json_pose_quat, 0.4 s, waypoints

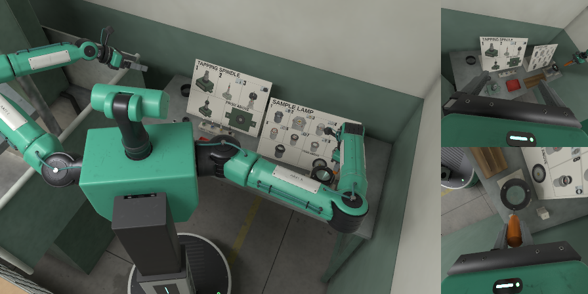R 166 -729 1083, -3 -3 -100, 72 -69 0, 25. L 562 42 1345, 23 -78 -58, -85 -45 27, 110. Base. Camera -562 -188 2283, 59 -5 -81, -9 -100 -1
{"right": {"position": [0.166, -0.729, 1.083], "rotation": [0.006, 0.920, 0.392, -0.019], "gripper": 0.025}, "left": {"position": [0.562, 0.042, 1.345], "rotation": [0.331, 0.792, -0.404, 0.317], "gripper": 0.110}, "base": [0.000, 0.000, 0.000]}

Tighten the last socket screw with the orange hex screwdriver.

{"right": {"position": [0.167, -0.730, 1.083], "rotation": [0.002, 1.000, -0.024, -0.020], "gripper": 0.000}, "left": {"rotation": [0.331, 0.791, -0.404, 0.318]}}
